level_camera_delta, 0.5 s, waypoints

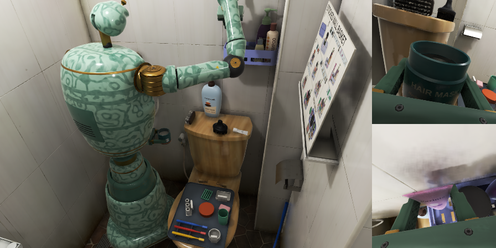R 193 385 1281, 18 77 62, 96 0 -29, 47. L -197 990 1214, 99 0 -11, -11 1 -99, 76. Base. Camera 1228, -4 60 80, 100 7 0

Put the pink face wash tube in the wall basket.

R500550500500500500490 L500500500500500500490
